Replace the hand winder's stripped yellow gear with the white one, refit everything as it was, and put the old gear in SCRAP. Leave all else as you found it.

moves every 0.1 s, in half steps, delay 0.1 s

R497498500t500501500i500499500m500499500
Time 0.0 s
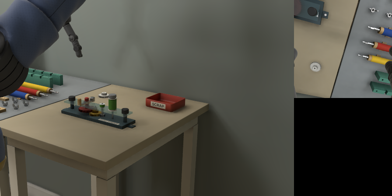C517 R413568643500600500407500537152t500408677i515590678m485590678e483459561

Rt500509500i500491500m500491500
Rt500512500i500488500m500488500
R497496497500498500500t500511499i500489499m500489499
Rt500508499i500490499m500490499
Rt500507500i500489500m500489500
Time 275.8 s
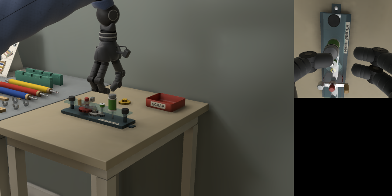C517 R467592584501600499445500416029t500473659i515525660m485525660e494477484

R497484500
R497482500
R497484500
R497490500
hold
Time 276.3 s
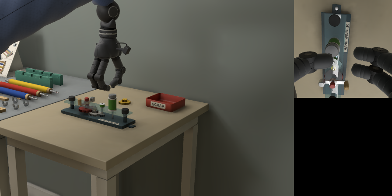C517 R467589585501600500446500416029t500473659i515525660m485525660e493476483

hold
hold
Rt500493507i500508507m500508507
Rt500474517i500528517m500528517
Rt500449519i500550518m500550518
Rt500446510i500555509m500555509
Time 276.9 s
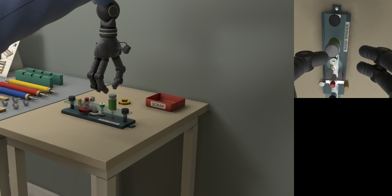C517 R467589585501600499445500416082t500448676i515552677m485552677e493476483

Rt500462501i500537501m500537501
Rt500481497i500518498m500518498
hold
hold
R498490506500502500500t500504500i500496500m500496500
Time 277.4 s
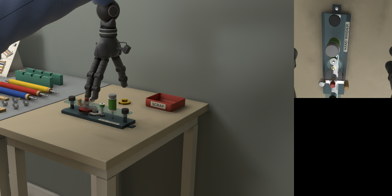C517 R467589585501600499445500416152t500408677i515591678m485591678e493476483

R498482514500506500500t500512500i500488500m500488500
R501484535500514500500t500511500i500489500
R506492561500522500500t500510499i500490499m500490499
R509504584500530500500t500507499i500489499m500490499e487508576
R511514600501536498500t500506500i500489500m500489500e482514591
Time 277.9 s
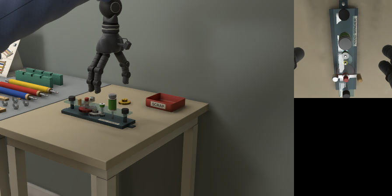C517 R469587597500600499433499426128t500423677i515574678m485574678e491476494

R513524604500538497500t500506500i500488500m500488500e483524596
R514530602501538498500t500507500i500488500m500488500e484534595
R514532602501540498500t500507500i500488500m500488500e483538593
R513536601503538497500t500508500i500488500m500488500e481544592
R511542600503536497500t500508500i500488500m500488500e480548591
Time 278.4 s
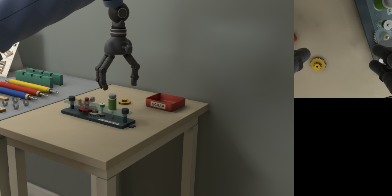C517 R473595625500600498411499454100t500433677i515556678m485556678e486483520

R511546594503536497500t500509500i500488500m500488500e478552589
R510546583503532497500t500509500i500488500m500488500e480552578
R507546565503526497500t500510500i500488500m500488500e483550562
R506536539501516498500t500510500i500488500m500488500e490540542
R501526517t500511500i500488500m500488500e499526520
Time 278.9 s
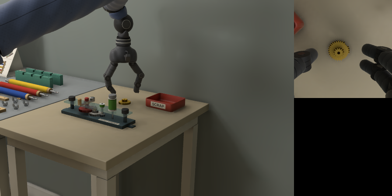C517 R476608645500600498402500479068t500448677i515538678m485538678e480495539

R499510504503502500500t500512500i500488500m500488500
R497502500t500512500i500495500m500495500
R497498500501500498500t500512500i500496500m500495500
R497498500t500512500i500498500
Rt500503499i500496499m500497499
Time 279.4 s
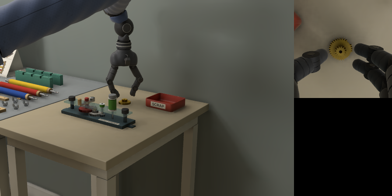C517 R476609645501600499402500479039t500466677i515527678m485527678e481496540

Rt500511496i500490497m500490497
Rt500503500i500499500m500499500
Rt500511498i500495499m500494499
R499500502t500499502i500505502m500505502
R499508502t500499501m500504501
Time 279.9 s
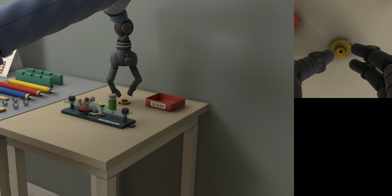C517 R477609645501600499402500479023t500476675i515522677m485522677e481496540

R499516502
R499522502
R497524500
R497520500
R497512500
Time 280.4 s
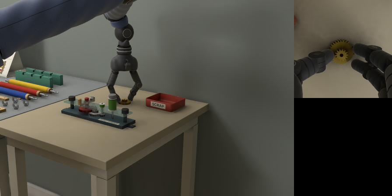C517 R477615646501600499402500479030t500473676i515526678m485526678e482500541

hold
hold
Rt500503501i500495500m500496500
Ri500494500m500495500
Rt500504501m500495500
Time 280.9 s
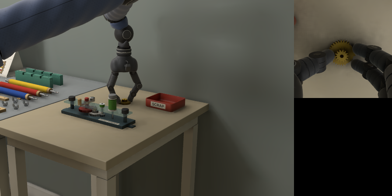C517 R477615646501600500402501479026t500474677i515524679m485523678e482500541

Rt500505500i500500499m500495500
Rt500501500m500495500
Rm500495500
Rt500504499i500496500m500497499
R497504497t500510497i500491498m500493497
Rt500516494i500487496m500489495
Rt500517494i500487496m500488495
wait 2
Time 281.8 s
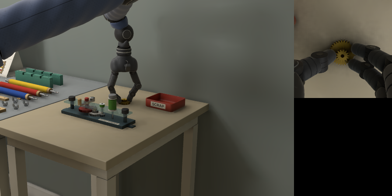C517 R477615646501600500402501479023t500476677i515523678m485520678e481500541

R497494497
R500482497500502500500
R511466496500508500500
R528454495500516500500
R553450491500530500500e501484487
R577452487500542500500e494472489
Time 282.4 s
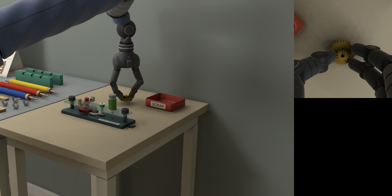C517 R482609645500600499401500488022t500477677i515523678m485521679e482496538

R591460486500550500500e497482492
R598466487501554498500
R601480484500554497500
R599488483498552499500
R583498487498546499500
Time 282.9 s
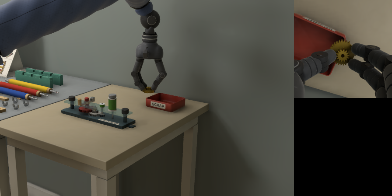C517 R508601641500600499406500535022t500477677i515523678m485521679e484496535

R564508490500536497500e501520511
R536516492500522497500e496508510
R514514496501510498500e496506510
R503508500e498508509
hold
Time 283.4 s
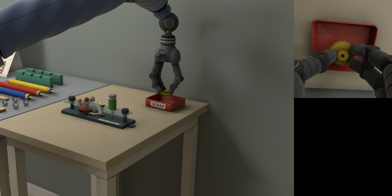C517 R520604639500600499417500556022t500477677i515523678m485521679e484498536

hold
hold
R491508498498502499500
R490522496
R491536498500502500500
R496540499
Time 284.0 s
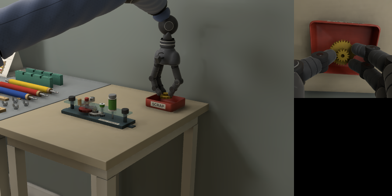C517 R520608639501600499418501557022t500477677i515523678m485521679e485500536

R498534499
R497522500
hold
hold
R497500500
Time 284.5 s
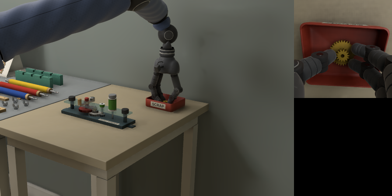C517 R519614639500600499418501557022t500477677i515523678m485521678e486503536

hold
Rt500516494
Rt500512496i500491497m500492497
Rt500503499i500497499m500500499
Rt500497500i500502500m500505500
R498498499t500495500i500503500m500506500
R497486497i500503500
R496470499t500494500i500505500m500504499
R497450500t500488500i500511500m500510500
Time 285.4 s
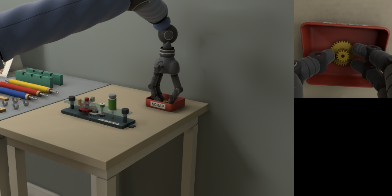C517 R520613638500600499418501557031t500473676i515526678m485526678e486502536

R496438499t500486500i500514500m500514500
R485428495e483464501
R471420494
R451422486
R436428482e484446478
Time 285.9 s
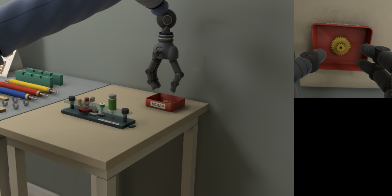C517 R516595638501600500418501557059t500458676i515540678m485540678e483491532

R432434481e479440479
R434440482e482450481
R454454486e489472488
R475466492e491486498
R490484496
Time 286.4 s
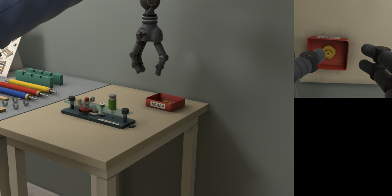C517 R501581633501600500418501557059t500458676i515540678m485540678e479478526

hold
hold
R496496499
hold
hold
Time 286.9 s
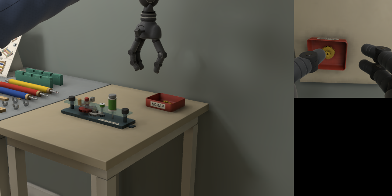C517 R500580633501600499418501557059t500458676i515540678m485540678e479477526

hold
hold
hold
hold
hold
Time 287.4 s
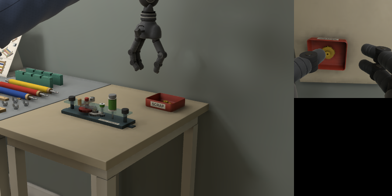C517 R500580633500600499418501557059t500458676i515540678m485540678e479477526

hold
hold
hold
hold
hold
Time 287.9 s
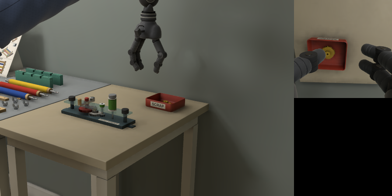C517 R500580633500600499418501557059t500458676i515540678m485540678e479477526

done
